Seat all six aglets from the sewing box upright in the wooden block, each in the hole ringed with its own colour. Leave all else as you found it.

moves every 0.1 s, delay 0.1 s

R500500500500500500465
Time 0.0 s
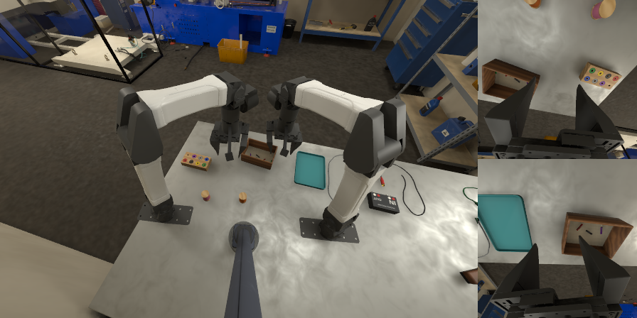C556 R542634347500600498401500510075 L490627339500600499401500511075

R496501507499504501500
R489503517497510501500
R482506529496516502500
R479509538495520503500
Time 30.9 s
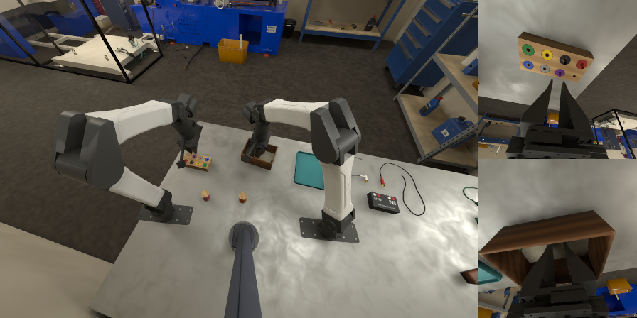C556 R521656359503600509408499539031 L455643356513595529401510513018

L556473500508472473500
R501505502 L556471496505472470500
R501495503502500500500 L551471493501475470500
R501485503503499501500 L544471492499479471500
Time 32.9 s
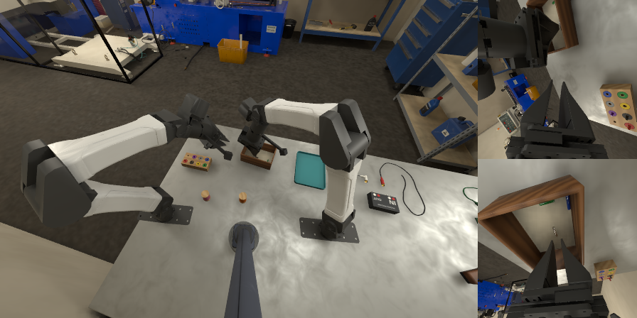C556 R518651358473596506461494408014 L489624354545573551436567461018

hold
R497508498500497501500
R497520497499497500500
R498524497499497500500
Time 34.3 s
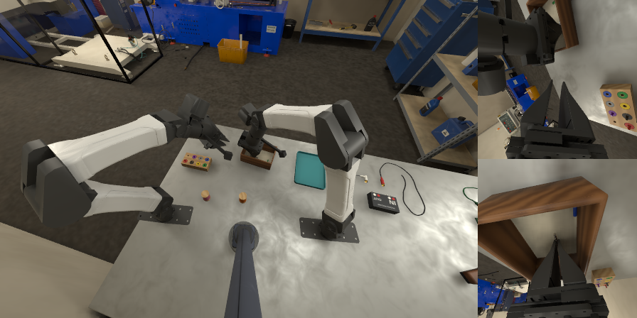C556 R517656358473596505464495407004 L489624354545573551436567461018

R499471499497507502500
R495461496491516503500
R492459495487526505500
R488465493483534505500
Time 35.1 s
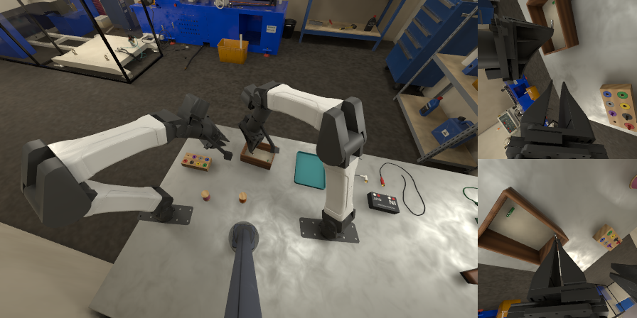C556 R512638352465593492419465453004 L489624354545573551436567461018

R482490496475536500500
R482490500475536499500
R483491502475536499500
R483492505474536498500
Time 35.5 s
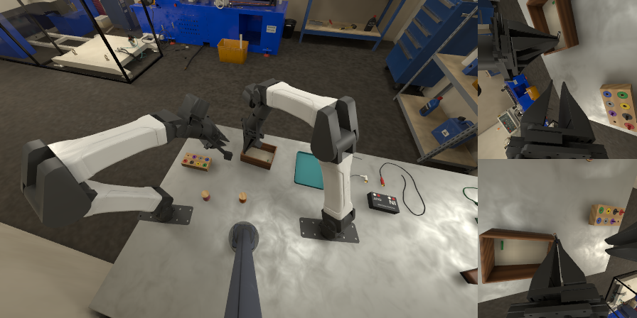C556 R504633351457588481410459516004 L489624354545573551436567461018

R483493507473535497500
R484494510472534497500
R487496512472533496500
R489498514473531495500
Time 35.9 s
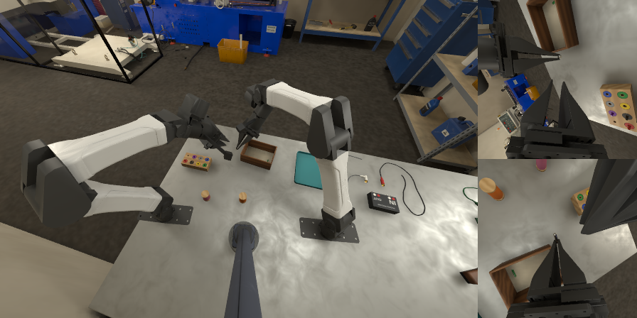C556 R498631354449582472428478566004 L489624354545573551436567461018

R491500515475528496500
R493506513480522497500
R496511510485516497500
R498511505491509498500
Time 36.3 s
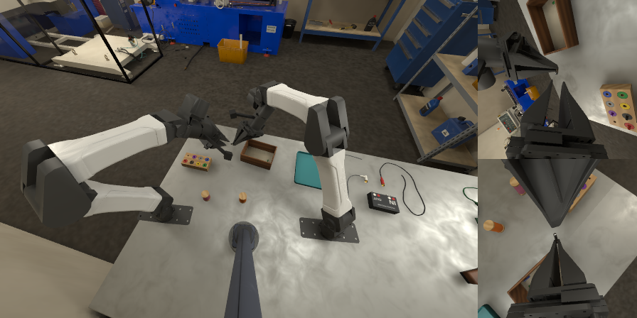C556 R495631359444577468449499586004 L489624354545573551436567461018

hold
R500507501
hold
hold
L506509505500499500500
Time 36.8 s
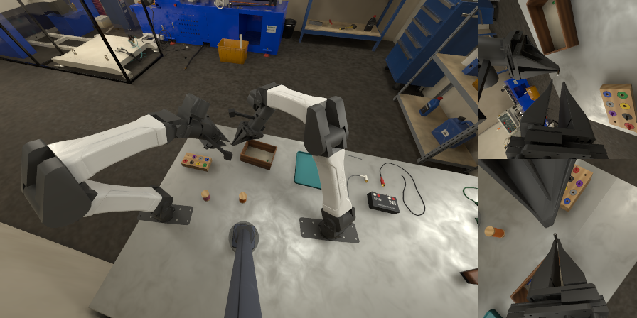C556 R495632359444576468453503588004 L489624354545573551436567461018

L509520509499498501500
L510523509
L508519505
L505512502
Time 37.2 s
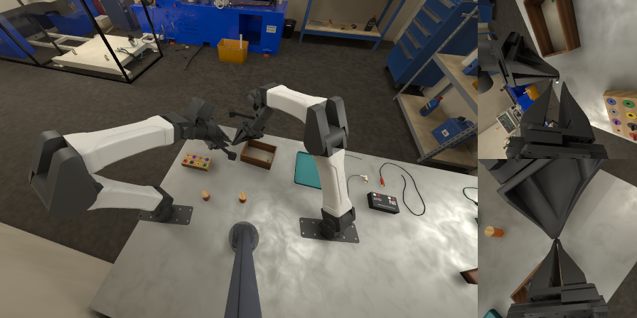C556 R495632359444576468453503588004 L492629357545573551436566460018

hold
hold
L500505500499499501482
hold
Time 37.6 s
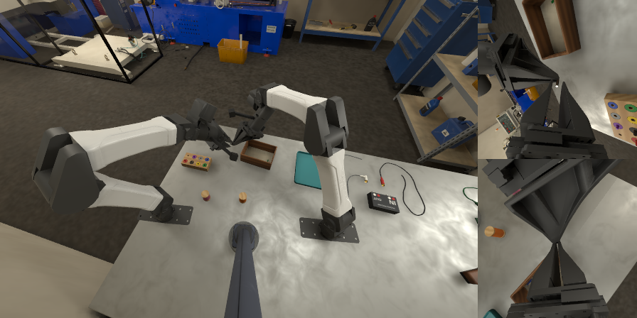C556 R495632359444576468453503588004 L493630357545574551436566460011

hold
L500505500
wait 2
R500506502497501501510
hold
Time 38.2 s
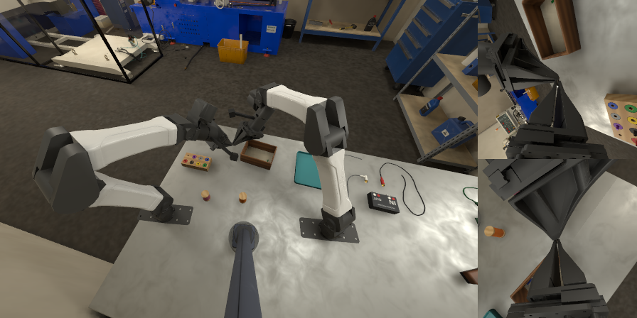C556 R495632359444576468453503588004 L493630357545574551436566460004

R500505501
hold
R501503501500500500500 L498504500500500502500
R506497499506493500500 L488499501503503507500
R513490496514485500517 L475496501505509513500
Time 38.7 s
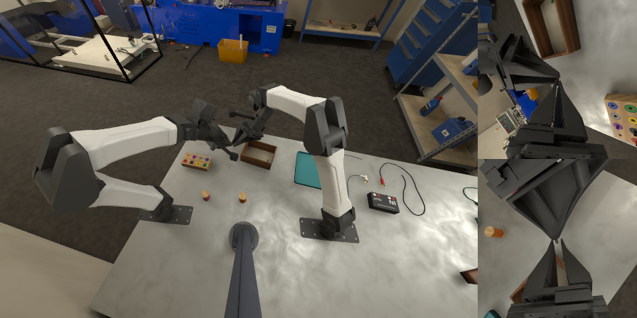C556 R495632359444576467452503588014 L492630357544574551435566461004

R514488490521475501500 L464503500505516521500
R514490486526467501500 L457512501504521527500
R516493485528462501500 L453518498502526530500
R516495485528460501500 L451520497499528530500
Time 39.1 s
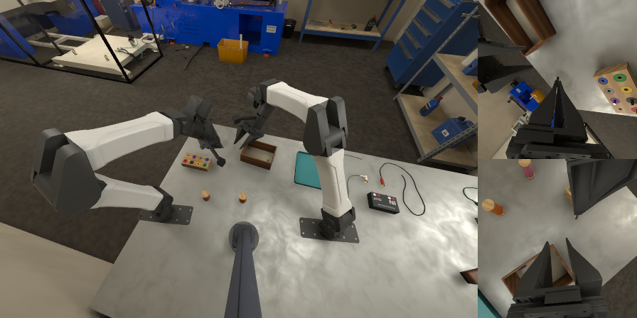C556 R500632355455584470425482564031 L478635356531583546412543482004

R518496487526459500500 L454519497496527527500
R520496491524459499500 L462516498494523522500
R522497494523458498500 L471513500493518516500
R522497497521457497500 L479511501493513512500
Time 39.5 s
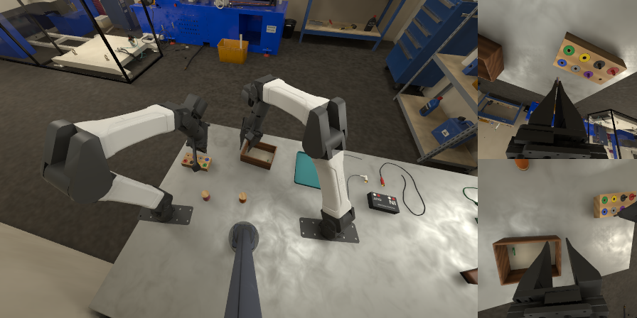C556 R507634351470593478405471507031 L462642354516593533402512514004

R522498500519456496500 L487510502494508508500
R521500504516455494500 L492510502494505506500
R520505508512455493500 L495506502
R520513511508455491500
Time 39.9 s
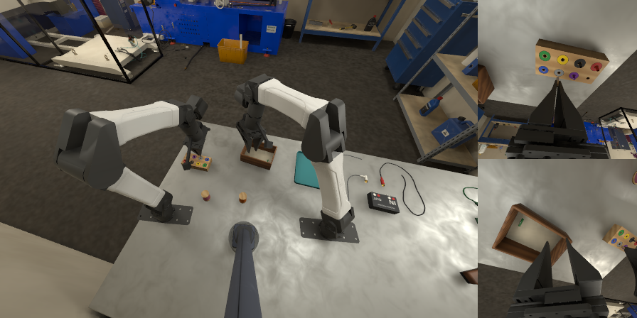C556 R516635351486598487417482447031 L458646355510597524403505524004

R517526511502460488500
R513534509498466487500
R510534505495477489500
R507528501494488492500
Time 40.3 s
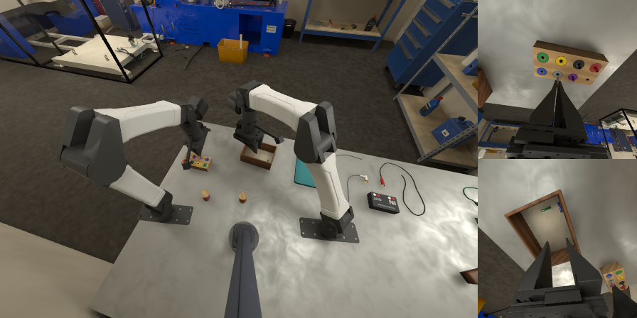C556 R521645356506599489452493412031 L458647355510597523403504524004

R504518499
R502509499
hold
hold
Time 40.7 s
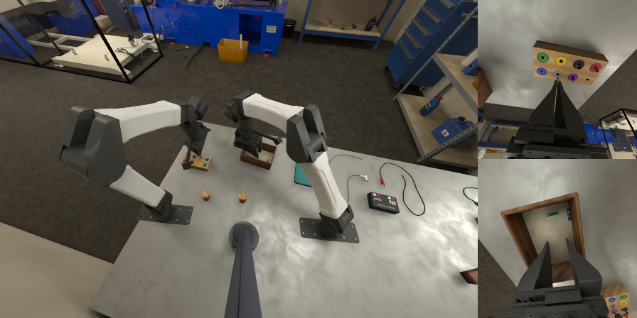C556 R523650356510598485457491410031 L458647355510597523403504524004

R507502500501499505500 L499502499498500500500
R513502500504499511500 L501504497497500500500
R518502496506499514500 L501504496497501500500
R519502495507499515500 L500504497497500500500
R517504494507499513500 L499504497497500500500
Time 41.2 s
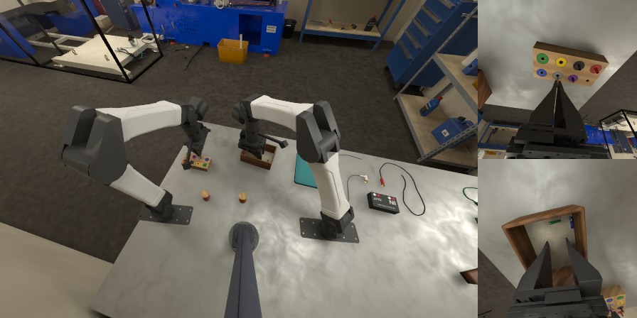C556 R528652355498599489459489410031 L458647354511597522403505524004

R512506494505499509500 L499505497496500501500
R507508495503499506500 L499506498
R504507497502499504500 L499507500
R502503499 L499507501498500501500
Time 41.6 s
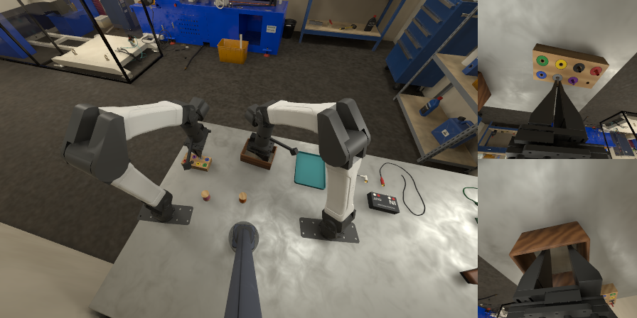C556 R532655352489599494460490409031 L458649354510597520403505524004

L499507501498500501500
hold
hold
R500499501
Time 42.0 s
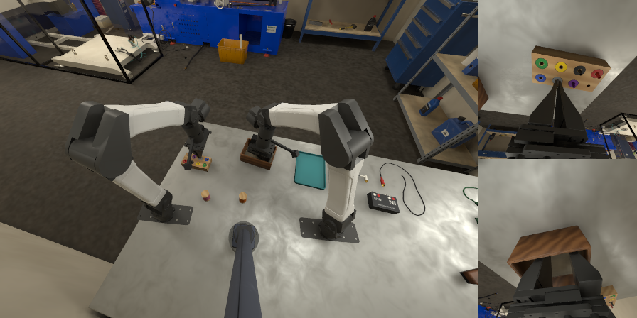C556 R533656352488599494461490409031 L458650354509598518403504524004

R500499501501500502469
hold
hold
hold
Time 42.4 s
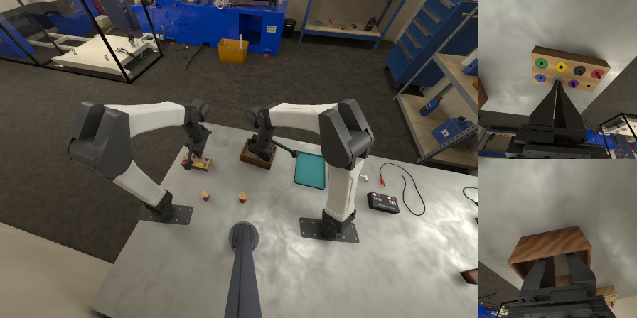C556 R533656352488599494460490409021 L458650354509598518403504524004

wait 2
R500490502502500501500 L500504502
R499483503502500499500 L500506503499500500514
R494485506501500495500
R489493511501500492500
R488505510501500492500
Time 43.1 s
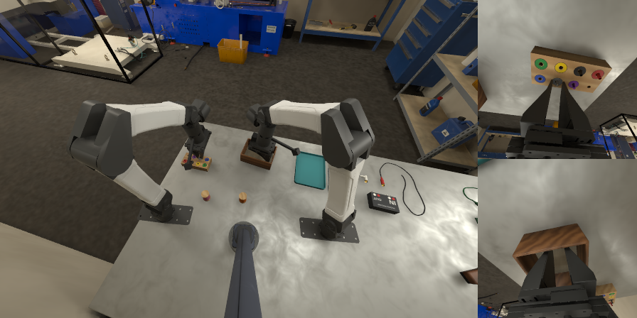C556 R532652353492600495460493409021 L458651354509598517403505524018

R492514506500500494500 L500501502
R497516503500500496500 L500492500503501499500
R498515504501500498500 L501481499505500497500
R498511502 L509473500507494494500
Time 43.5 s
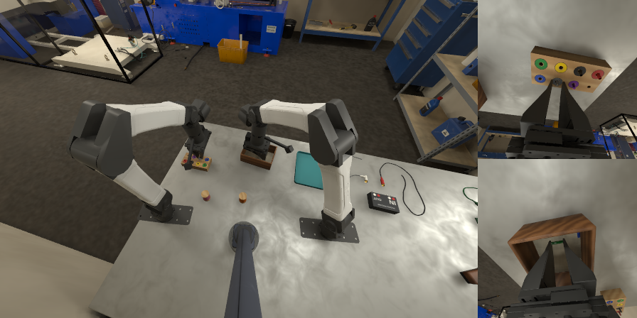C556 R529656355498600496460495408021 L458650354509598518403504524018

R500510498500501499510 L520471501508488490500
L532473503508480484500
R502508495 L541475504509475478500
L546473504508472473500
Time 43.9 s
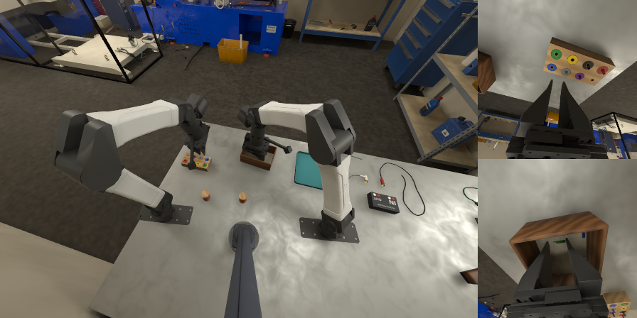C556 R529657357498600498460497408031 L466641354518594530402517505018

R501506495 L545471500505471471500
R501495496499501500500 L542471497502474470500
R500483497501502500500 L536473496500478472500
R502478499502509501500 L529476496499483476500
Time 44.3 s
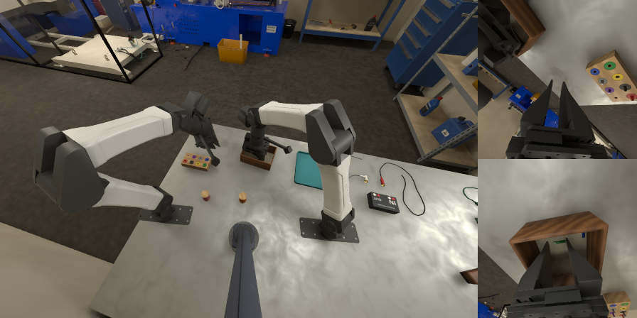C556 R529657356498600498460497408031 L481631355535582545416549476018

R503477502503518501500 L521480496499488481500
R503482500504527500500 L512488496500494489500
R504486498504534499483 L506495497
R504489500505540500500
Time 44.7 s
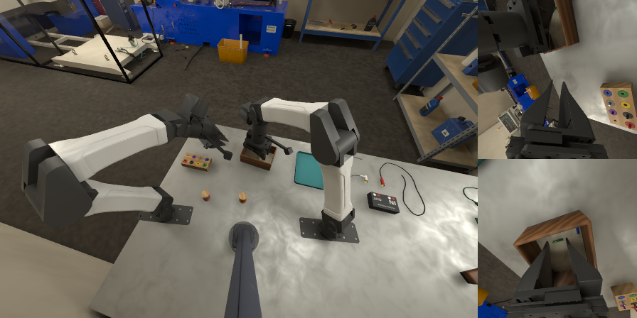C556 R531652355499600499438499422029 L489624354545573551436566461018

R503492501505542501500
R502495502505543501500
R501497503505543501500
R500497505505543501500
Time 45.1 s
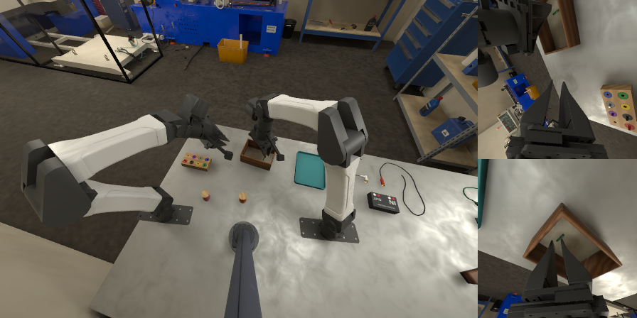C556 R531650355500600504405501467014 L489624354545573551436567461018

R500496508506542502500
R500496510506538502500
R501496510505532502500
R501496509505525502500
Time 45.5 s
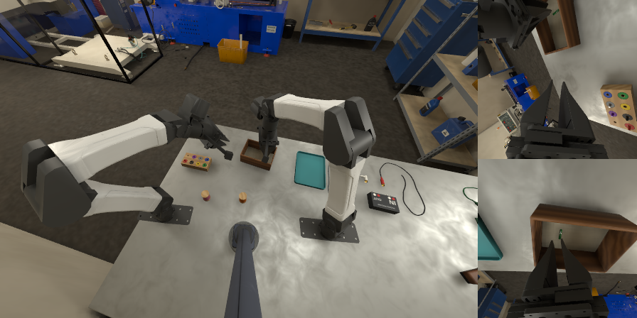C556 R530650357502600508402500520014 L489624354545573551436567461018

R501497508504519501500
R501497506503512501500
hold
hold
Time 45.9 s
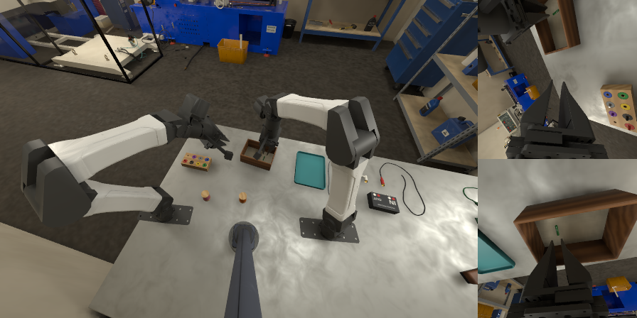C556 R530650359503599510408498540014 L489624354545573551436567461018

hold
R499505502508501498500
R496513501512500497500
R497515500511500497500
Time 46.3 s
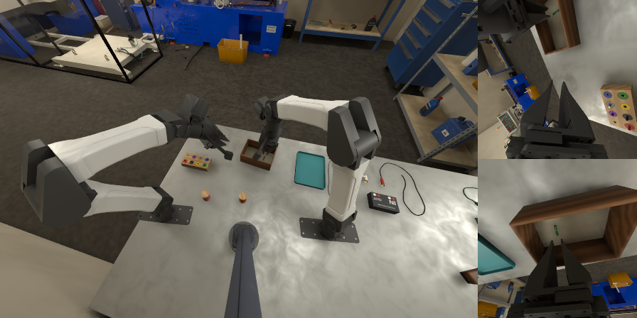C556 R530653359505598516408498540014 L489624354545573551436567461018

R497511501
R498504502504500500500
hold
R499499502503500500486
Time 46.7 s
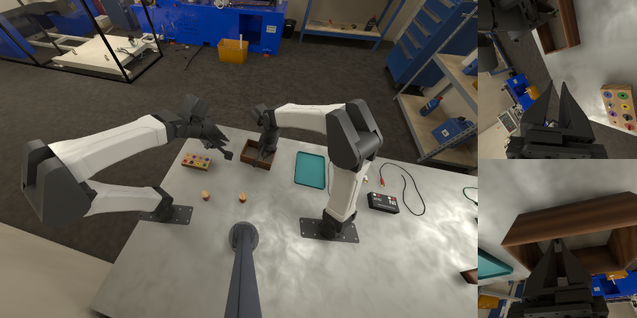C556 R529656358507598520408498540014 L489624354545573551436567461018

hold
R499500501
hold
R499500501
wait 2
R495494501497503503500
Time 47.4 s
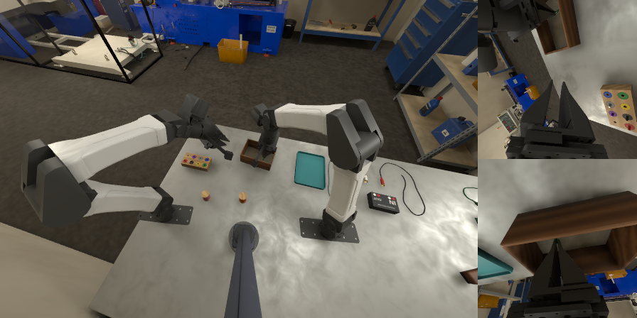C556 R529656359507598521408498540004 L489624354545573551436567461018

R490487501492507507500
R477481501486512513500
R469479502482517518500
R464480501477521521500
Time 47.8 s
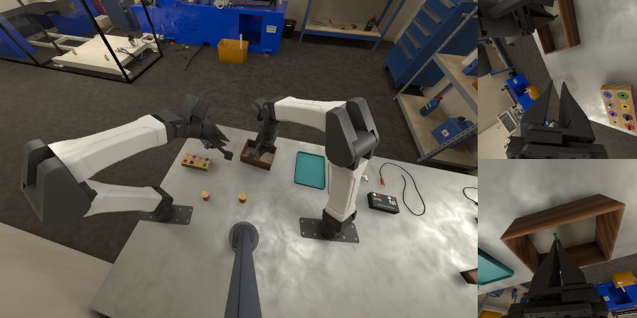C556 R521650358492600505415491552004 L489624354545573551436567461018

R464480501474522521500
R463477503472523521500
R464474505473523520500
R465473506474521518500
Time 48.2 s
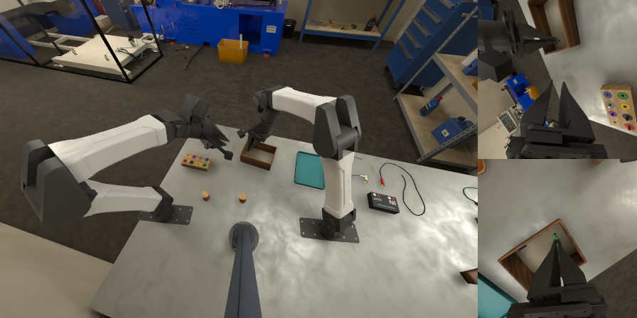C556 R507640359462590479438492578004 L489624354545573551436567461018

R468477505477517514500
R470484499482512510500
R474490494488507506500
R482495493493503503500
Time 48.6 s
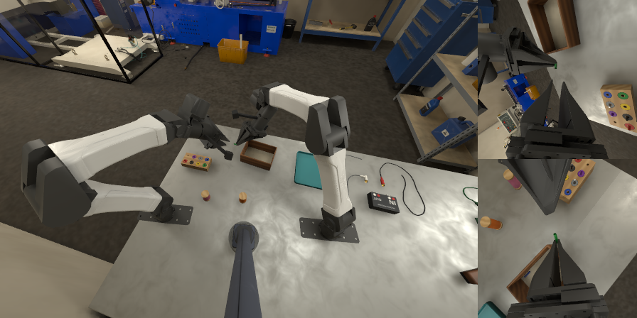C556 R496632359445577467452503588004 L489624354545573551436567461018

R490500496
hold
hold
L505511502499500500500
L509521505497499501500
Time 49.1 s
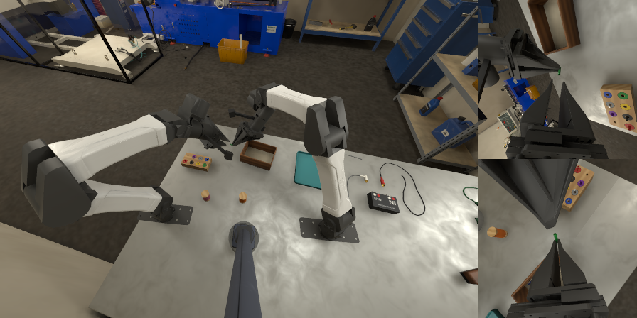C556 R494632358444576466453505588004 L489624354545573551436567461018

L510524505
L508519504
L504512502
hold
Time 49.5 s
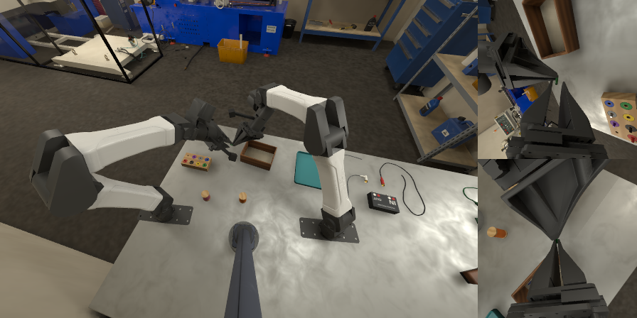C556 R494632358444576466453505588004 L493630356545574550436566460018

L500506500
L500506500499499501482
hold
hold
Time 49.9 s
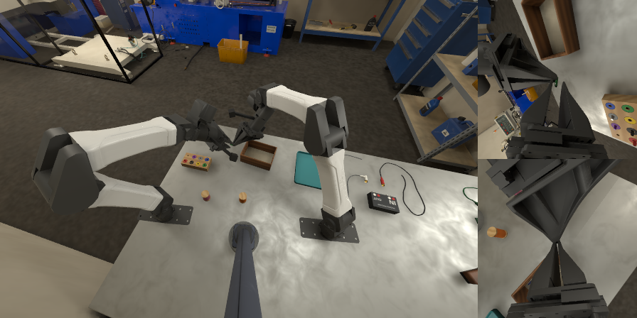C556 R494632358444576466453505588004 L493630356545574550436566459009

hold
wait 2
R496502501499500500510
hold
R497503501
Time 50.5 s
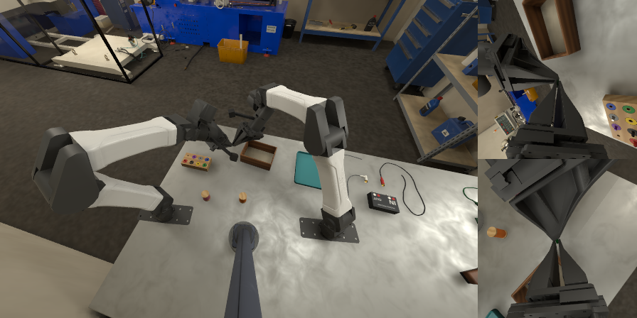C556 R494632358444576466453505588013 L493630356545574550437566460004

hold
R506502501501499498517 L494502498501502504500
R522500504506496495500 L487496495504507507500
R540506502509492489500 L479496491506514513500
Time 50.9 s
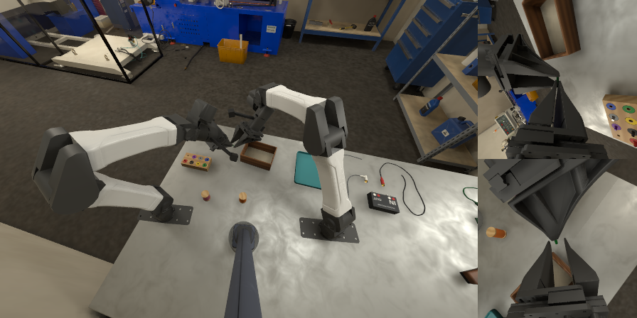C556 R496632358446577467452504588031 L492631356544575549434565462004

R554516497510488484500 L472500492508519519500
R560520490509485481500 L469507491508525523500
R557518485506483482500 L467514490506529525500
R549513485504485485500 L465516489504531526500
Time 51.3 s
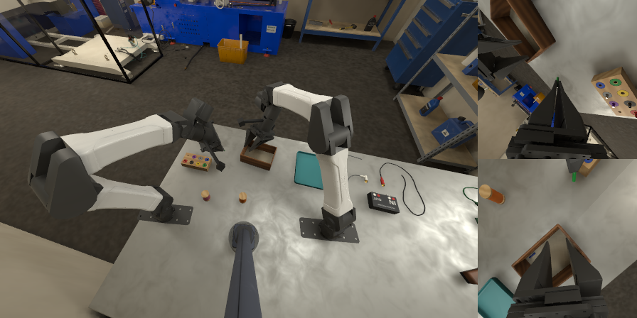C556 R515641357469590469439507579031 L481635351536582544412545489004

R538509487503488488500 L465515490502531525500
R527504490501492492500 L468514492500530523500
R515499494 L473512494498526519500
R507496496500498498500 L480511496497521515500
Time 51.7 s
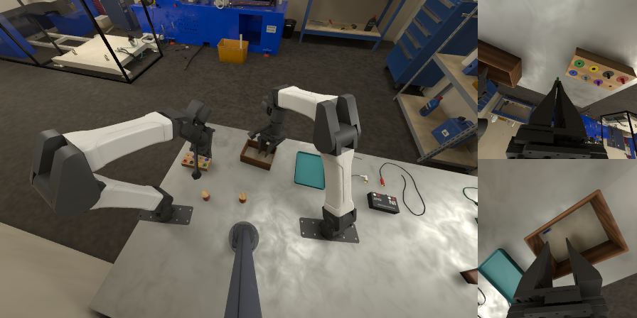C556 R527646353486594468429513570031 L469641347525591533405516528004

L485510498496515512500
L489509500495510509500
L492509501495506507500
L495507502496503505500
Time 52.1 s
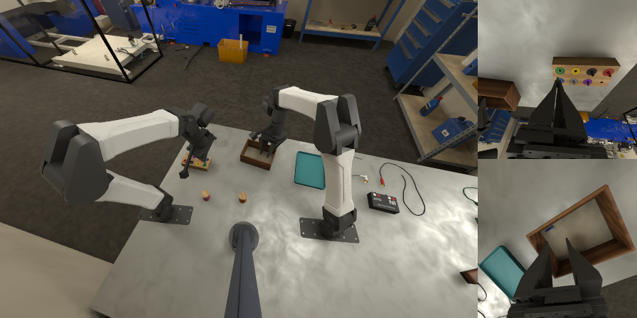C556 R528646353487594468429514569031 L464645345518596523411505546004

hold
hold
hold
R501501493507491497500 L500501500499500500500
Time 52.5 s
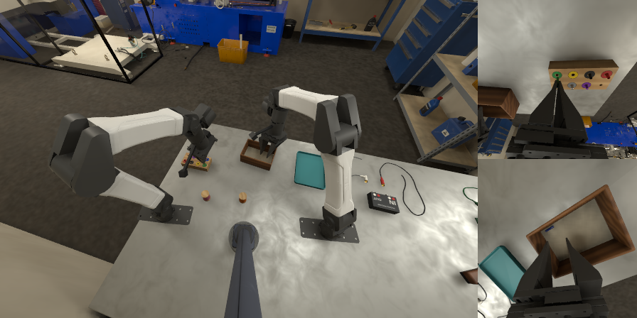C556 R528646353487594468429514569031 L463647345516597520412505547004

R499508489514483494500 L502503498498501499500
R499512486518478492500 L502503499
R501514487518477491500 L501503499498500500500
R503513490516480492500
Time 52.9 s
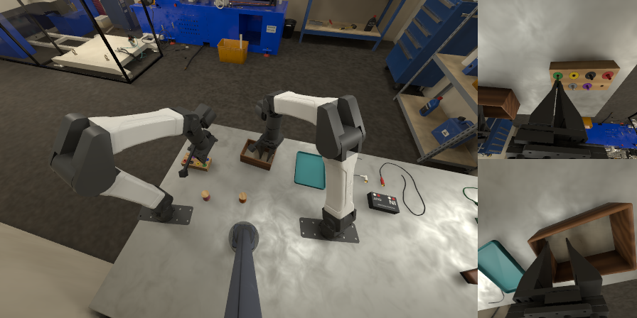C556 R527650349500598482417510555031 L464647345517597519412506548004

R503512493513484493500 L500503500
R502509496510489496500 L500503500498500500500
R501507498507493498500 L500504499
R500503500 L500505500498500501500
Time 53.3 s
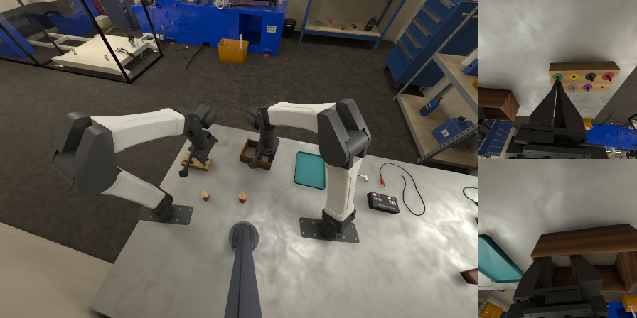C556 R528655346511599497409511540031 L464648344516597518412506547004

R500500500502498500469 L499506501498500502500
R500500500 L499507501497500502500
L500506501
R500500501
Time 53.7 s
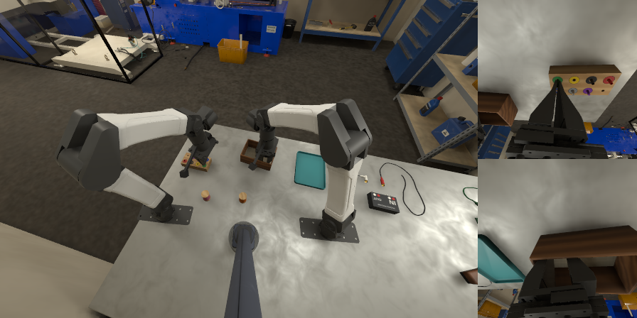C556 R528656346511599498409511539021 L463650344514598515412505547004

L500501502500500500500
L500501502
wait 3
R500491502502499500500 L501503504
R499484506503499501500 L502506505499500500514
R493482517507499505500
